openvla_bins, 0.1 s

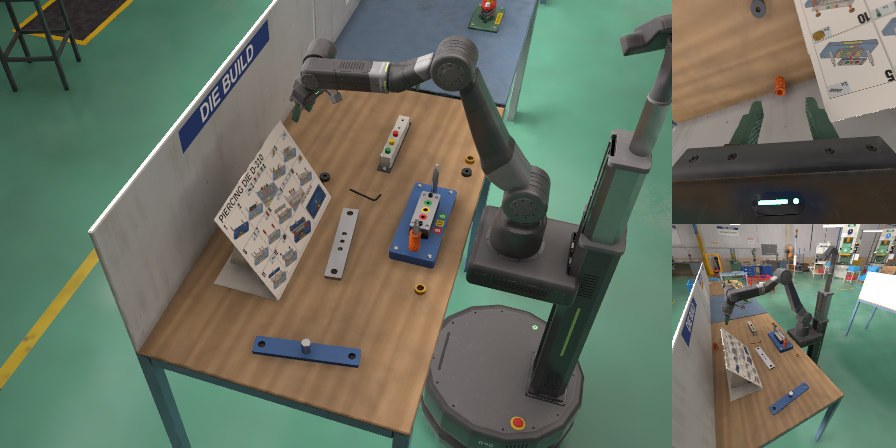R -97 -319 2012, -25 52 82, -59 59 -56, 50. Base. Camera 1493, -2 -70 -72

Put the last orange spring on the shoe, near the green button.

117 125 140 128 117 119 116 128 128 128
